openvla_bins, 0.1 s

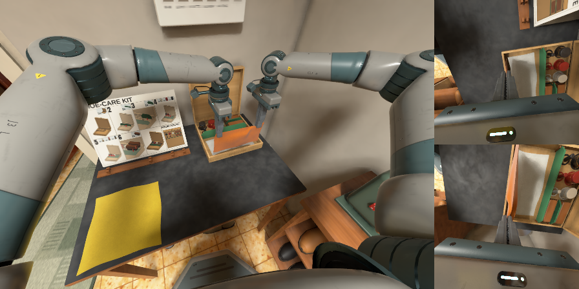R 194 -95 679, 0 70 71, -33 -67 66, 2. L 8 -47 633, 1 70 72, -34 -67 66, 3. Head -11 46. Camera 592, 0 -69 -72

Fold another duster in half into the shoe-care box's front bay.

125 122 133 128 128 128 0 125 123 133 128 128 128 0 128 128
